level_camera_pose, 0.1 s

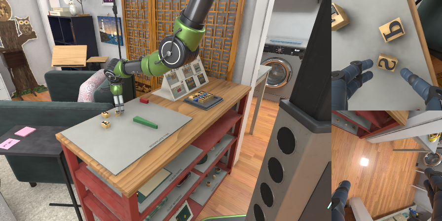R 687 305 930, 15 78 60, 18 -62 76, 126, tips 0 -75 146, 12 74 147, -12 74 147. L -244 479 903, 0 100 1, -35 -1 94, 48, tips 0 33 146, 12 -32 147, -12 -32 147. Base. Camera 527, 0 48 88, 100 0 0
R672576482515578560518438576126t500500500i500500500m500500500 L439620476500600501465499594048t500500500i500500500m500500500 B500500500

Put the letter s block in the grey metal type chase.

L439622476500600501465499594039t500495500i500505500m500505500
